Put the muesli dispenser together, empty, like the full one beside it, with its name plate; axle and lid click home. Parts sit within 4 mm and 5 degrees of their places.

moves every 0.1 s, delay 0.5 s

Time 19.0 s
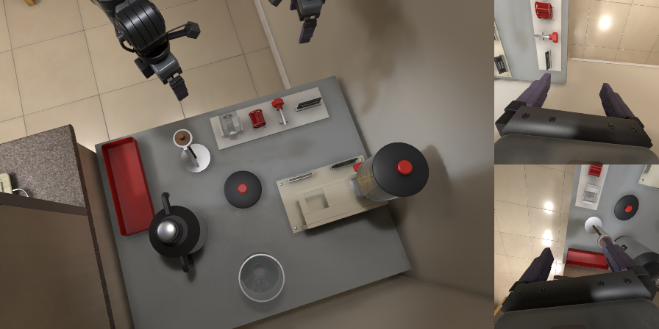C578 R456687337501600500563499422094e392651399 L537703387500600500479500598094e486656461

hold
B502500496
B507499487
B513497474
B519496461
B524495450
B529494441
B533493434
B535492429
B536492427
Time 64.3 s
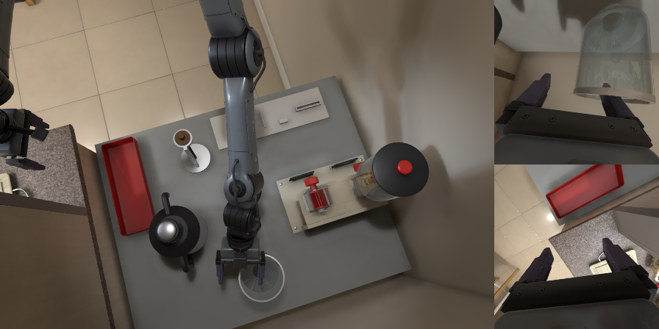C578 R376698298501600499504499400094e361662385 L498736216499566425600500499094e496655336

L500500500500500500460
L500500500500500500470
hold
hold
hold
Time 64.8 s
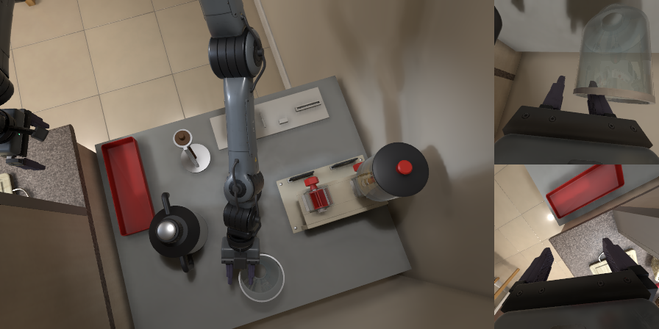C578 R376698298501600499504499400094e361662385 L498736216499566425600500499037e496655336

L500497499
L501485500
L503472502500499499500
L509463507500498500500
L513458513499496500500
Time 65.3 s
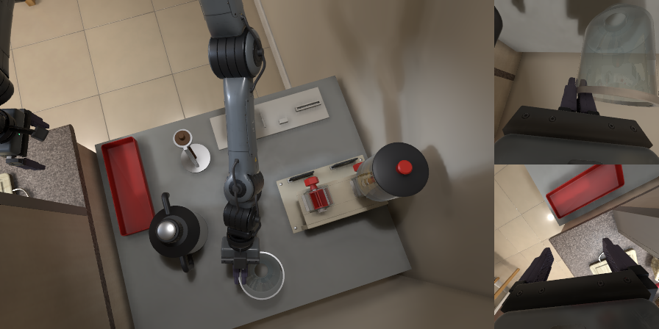C578 R376698298501600499504499400094e361662385 L498736216499566425600500499009e496654336

L518457519499495500500
L522459522500495500500e522501531
L525461524500494500500e521499529
L526461525500494500500
L525464527500494500500
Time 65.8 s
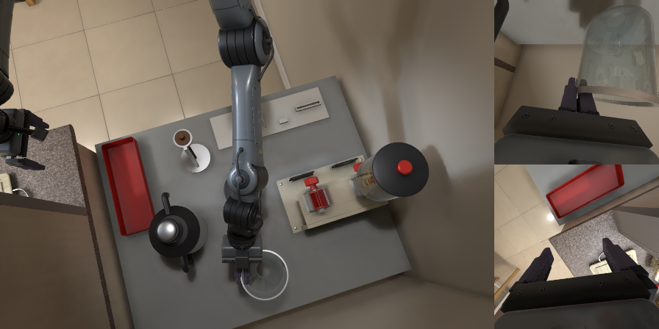C578 R376698298501600499504499400094e361662385 L500723218501566425600501501009e501657343

L527466529500494500500
L528469531500494501500
L529472532500494501500
L530476534500494500500
L531479536500494500500
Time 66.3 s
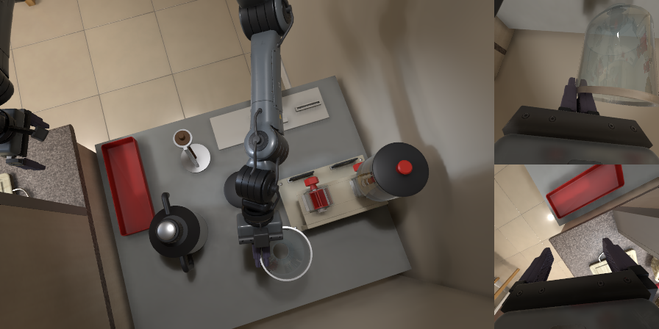C578 R376698298501600499504499400094e361662385 L513701232509567426599501512009e511658360

L532483538501494500500
L531489537501494500500
L524503529500496500500
L515515518500497500500
L507513508
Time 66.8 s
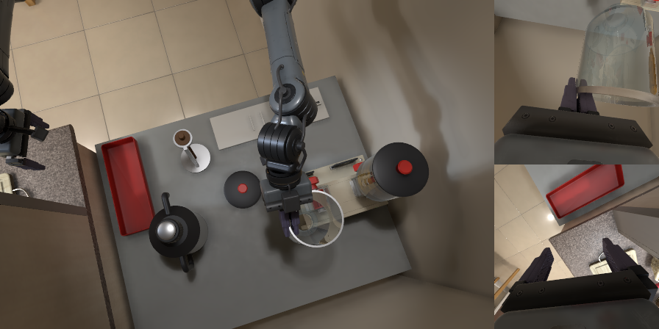C578 R376698298501600499504499400094e361662385 L528685250516567427597502524009e515657376

hold
hold
hold
L501500497500500501500
L502500494
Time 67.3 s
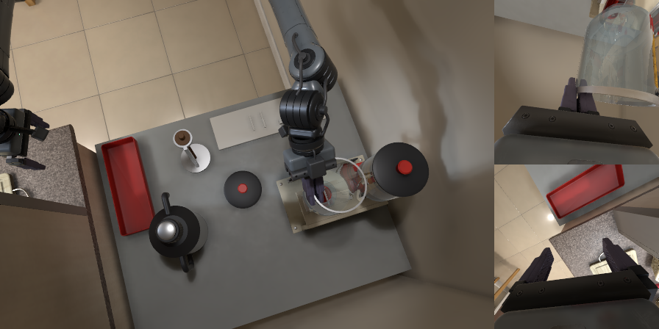C578 R376698298501600499504499400094e361662385 L540685265522567429595502531009e514656390

L502501495
L501503499
L500506500500500500500
L500508500
L500505500
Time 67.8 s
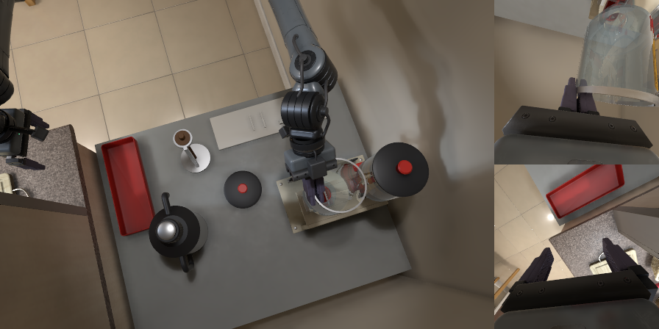C578 R376698298501600499504499400094e361662385 L540685264521568429595503532009e514656390

hold
hold
L500503500
L500506500
L500507500
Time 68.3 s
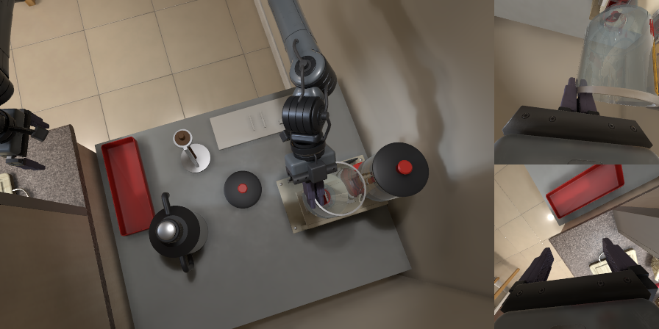C578 R376698298501600499504499400094e361662385 L541688263521568429595504532009e514657389

L500504500
L500501500
hold
hold
hold
L500501500500500500536
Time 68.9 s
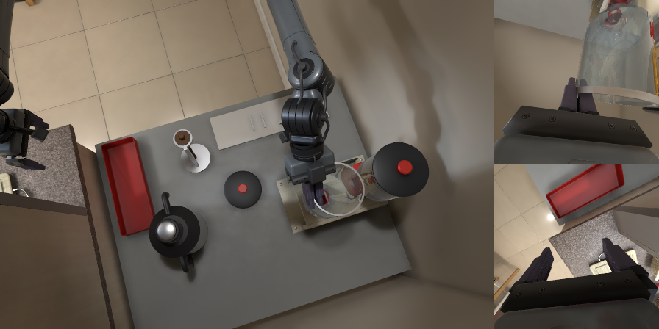C578 R376698298501600499504499400094e361662385 L541691263521568429595504532009e514657389

hold
hold
hold
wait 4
L500498502
L498490510
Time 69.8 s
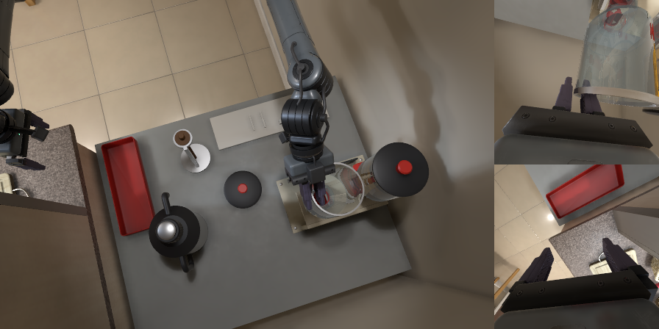C578 R376698298501600499504499400094e361662385 L541691263521568429595504532027e514657389

L495482519
L493477525e500496520
L491477527500501500500
L485487528500502500500
L477501528501503500500
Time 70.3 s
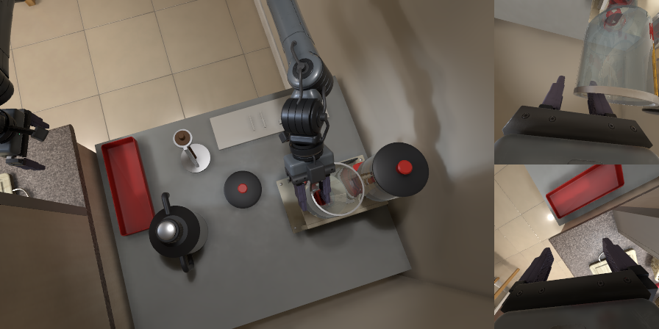C578 R376698298501600499504499400094e361662385 L541690264521568429595504532045e514657390

L472520524501505500500
L472535518500506500500
L473543513500506500500
L475545510500506499500
L478546508500505499500
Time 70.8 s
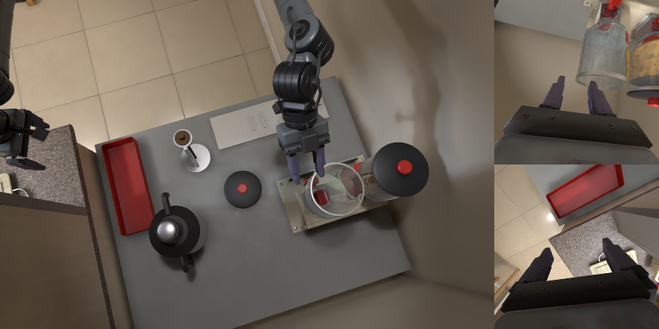C578 R377698298501600499504499400094e361662385 L534681278520568429595503530045e512655401

L479548508501505499500
L480548506501505499500
L481548504500505500500
L482549503500505500500
L484549503501505499500
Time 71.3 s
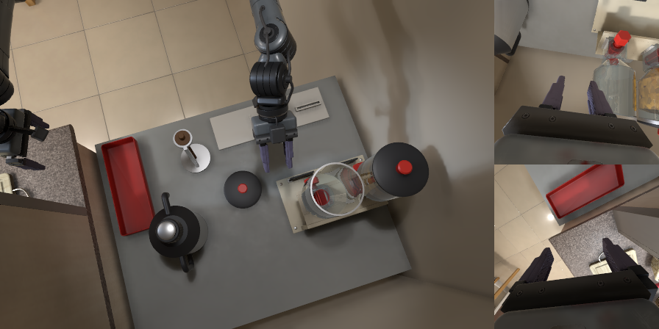C578 R376698298501600499504499400094e361662385 L520701286513568428598502519045e500655414

L484549502501505499500
L484549501501505500500
L485550501500505500500
L486549501500504500500
L487542501501504500500
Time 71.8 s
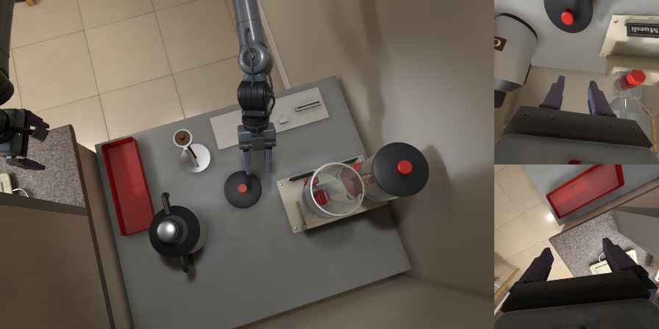C578 R376698298501600499504499400094e361662385 L509729289506569428600501510045e493657412

L490533501501503499500
L496519500
hold
hold
hold
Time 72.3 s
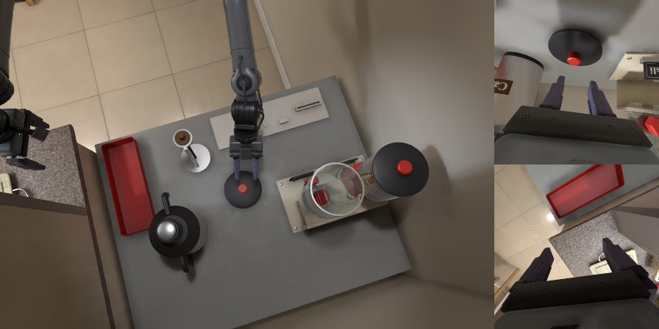C578 R376698298501600499504499400094e361662385 L501756290500569428600501501045e491662401

hold
hold
L500505495500500501507
L499510490
L499511485500501500500
L499512486
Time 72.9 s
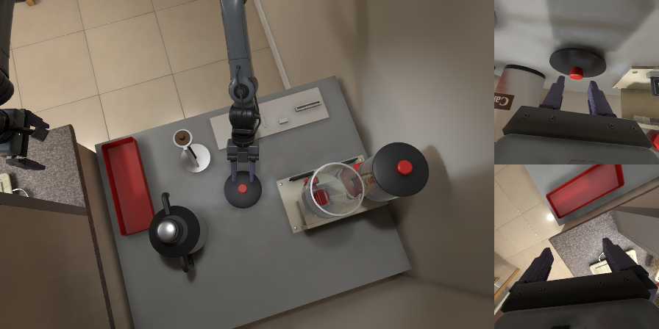C578 R376698298501600499504499400094e361662385 L499762290499569428600499499045e490664396

L500512488
L500510490
L500505494
hold
hold
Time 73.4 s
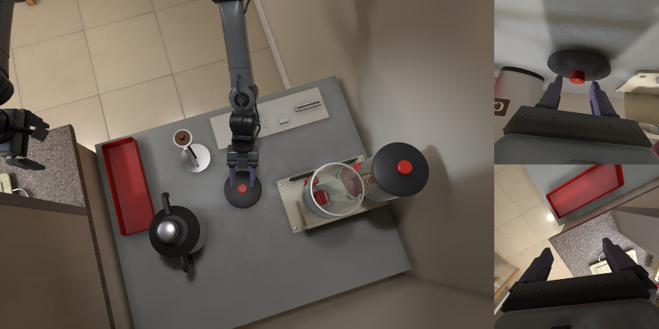C578 R376698298501600499504499400094e361662385 L498767285498569428600500498052e490665390

hold
hold
L500500500500500500460
L500500500500500500460
L500500500500500500460
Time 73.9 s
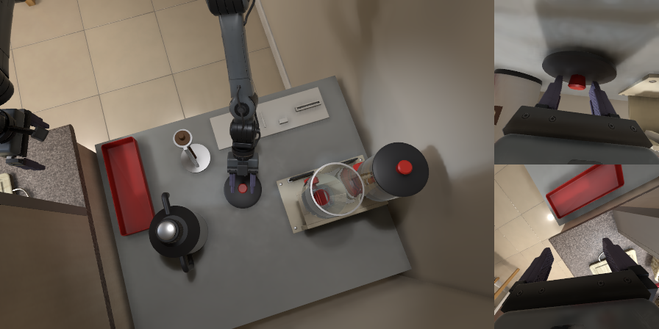C578 R376698298501600499504499400094e361662385 L499770281498569428600500498052e490666382

hold
hold
L500500500500500500464
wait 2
L500493500
L500479500
L501467500
L501461501500499500500
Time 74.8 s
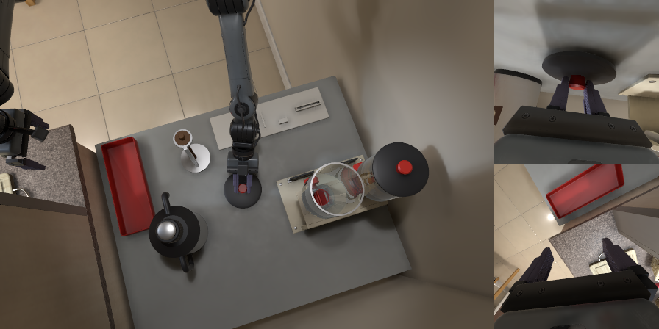C578 R376698298501600499504499400094e361662385 L499770281498570428600500498030e490666382

L501459501
L502457501
L503456501499499500500
L504455502
L505454503500498500500
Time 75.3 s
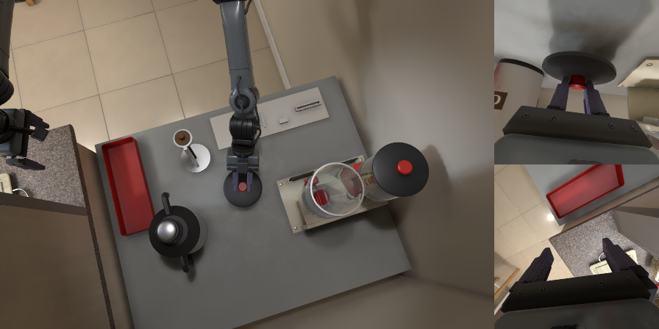C578 R376698298501600499504499400094e361662385 L499760282499570428600500498030e491665389

L507451503500497500500
L508450504499497500500
L509450505499497500500
L512450505500496500500
L514450503500495500500e503494509
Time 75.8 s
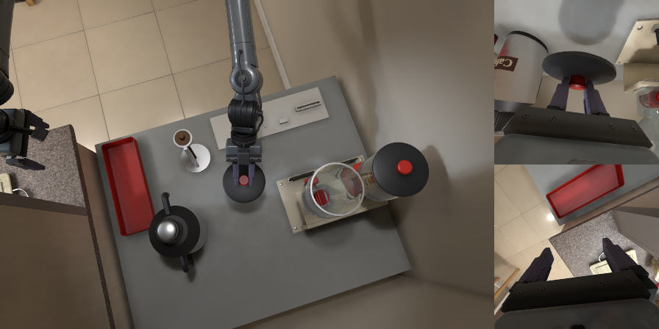C578 R376698298501600499504499400094e361662385 L500735283500570428600500500030e493661403

L516451502500495500500
L519452501500495500500
L524454499500494500500
L528456496500493500500
L532460492499492500500
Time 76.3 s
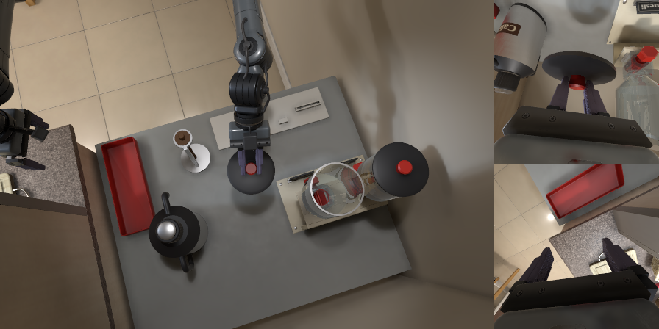C578 R376698298501600499504499400094e361662385 L506708286505570429600500507030e495656413

L538465488499492500500
L542473484500492500500
L546481481501491500500
L547491479500491500500
L547499477500491500500
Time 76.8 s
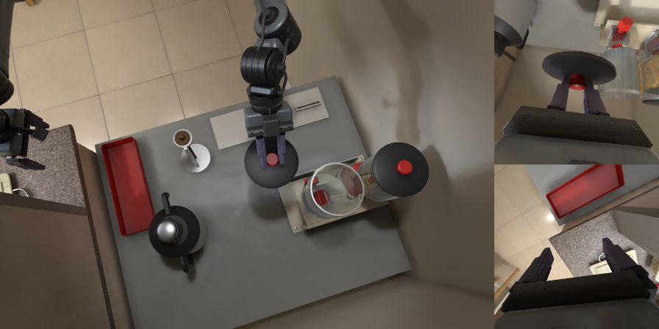C578 R376698298501600499504499400094e361662385 L518682285514570430598500519030e503654412

L540507479500492500500
L529514484500495500500
L516515492500497500500
L506509498
hold
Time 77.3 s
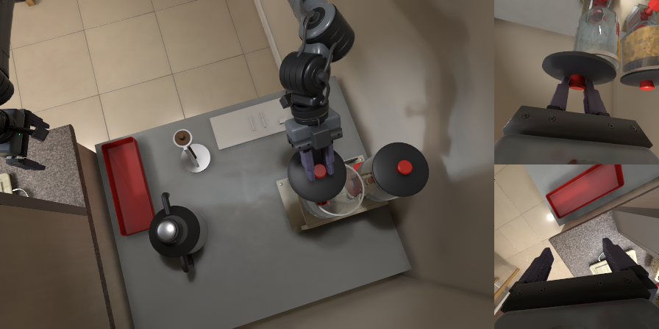C578 R376698298501600499504499400094e361662385 L543672276525570433594500535030e518653395

L499501500
hold
hold
L499502500
L499504500
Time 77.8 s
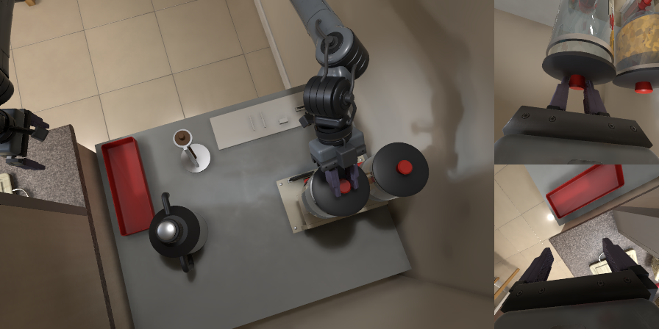C578 R376698298501600499504499400094e361662385 L554676270530570435591500542030e521653389

L499506500
L500508500
L500508500
L500506500
L500503500
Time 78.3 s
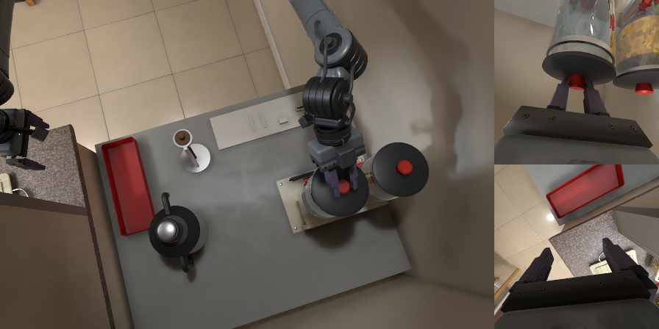C578 R376698298501600499504499400094e361662385 L554677270530570435591500542030e521653389

hold
hold
L499507502501500500500
L498513503502500501500e502499503
L498517505503500501500
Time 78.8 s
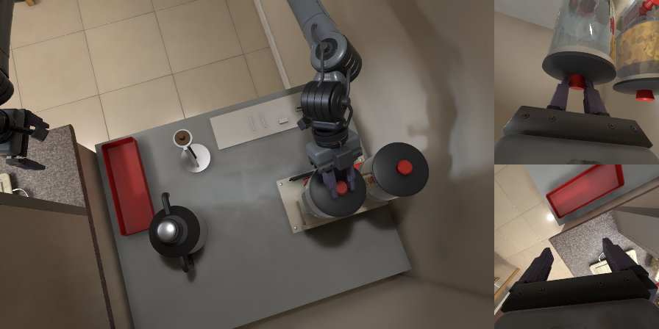C578 R376698298501600499504499400094e361662385 L554681270530570435591500541030e520653390

L497520506504500502500
L497520506
L498519505
L498514504503500501500
L499508502502500500500
L500501501
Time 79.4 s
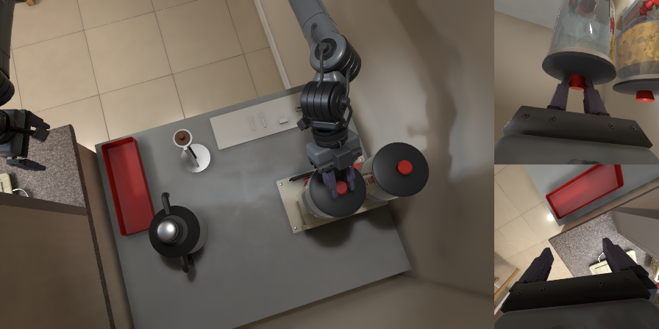C578 R377698297501600499504499400094e361662385 L554681270530569434591500541030e521652392

L500495500501500500500
L501493499
L501494498
hold
hold
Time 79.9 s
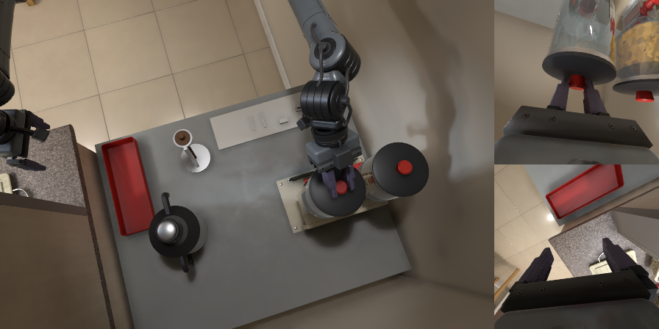C578 R377698297501600499504499400094e361662385 L553681270530569434591500541030e521652392

L500502500
L500504500
L500504500
L500502500
L500501500
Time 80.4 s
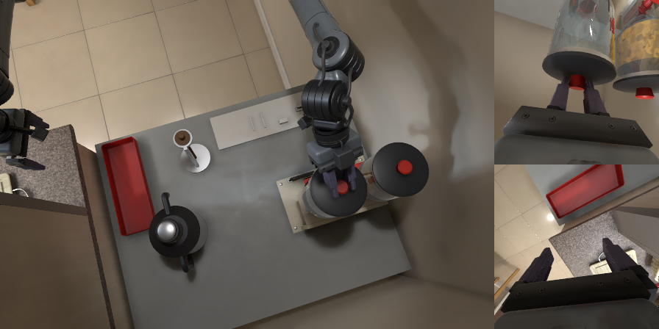C578 R376698298501600499504499400094e361662385 L554680270530570435591500541030e521652390

hold
hold
L500501500500500500530
hold
hold
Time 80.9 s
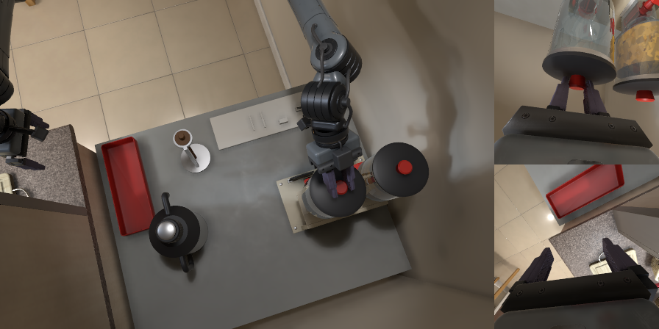C578 R376698298501600499504499400094e361662385 L554681270530570435591500541030e521653391

hold
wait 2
L498496504
L495488511
L492482519
L490481525
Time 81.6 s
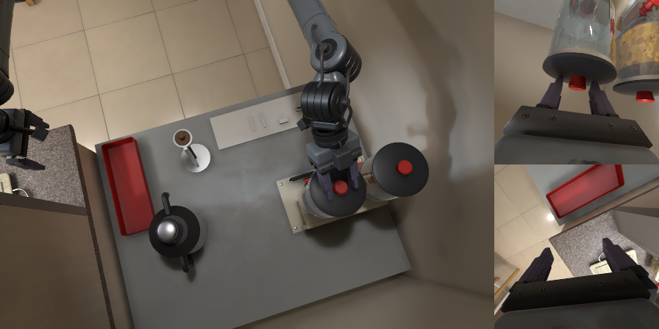C578 R376698298501600499504499400094e361662385 L554681270530570435591500541058e521653391

L488485530
L488490535
L489496533
L492499527
L495500517
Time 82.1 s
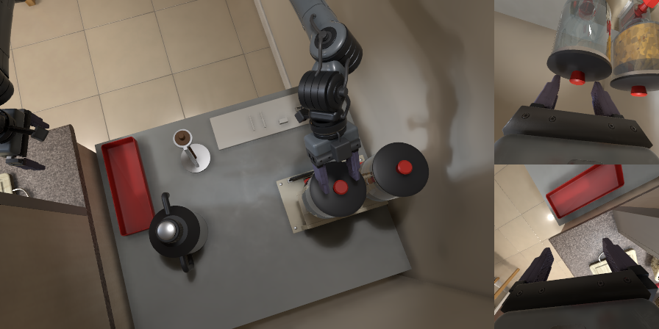C578 R376698298501600499504499400094e361662385 L552676274530570435591500541060e520653394

hold
hold
hold
L500500500
hold
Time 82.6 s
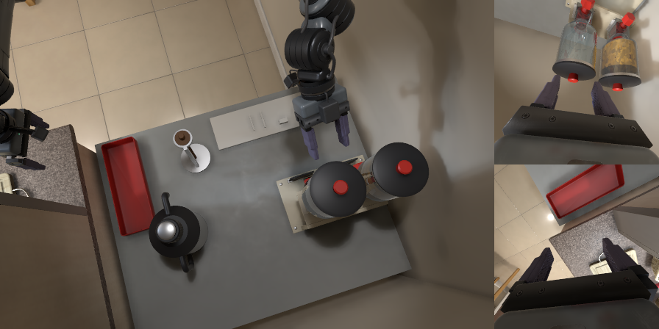C578 R376698298501600499504499400094e361662385 L545672291530570435591500541060e513652408

hold
hold
hold
hold
hold
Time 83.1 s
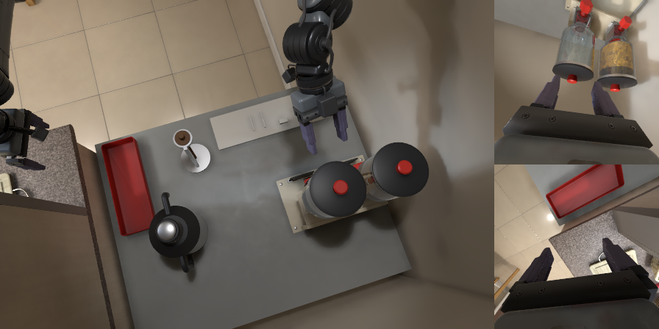C578 R376698298501600499504499400094e361662385 L545672293530570435591500541060e512651409

hold
hold
hold
hold
hold
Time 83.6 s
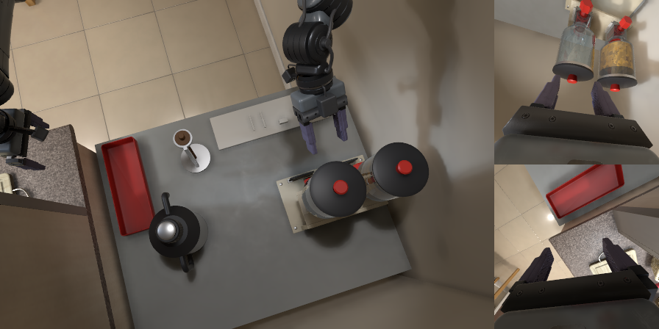C578 R376698298501600499504499400094e361662385 L545672293530570435591500541060e512651409

done
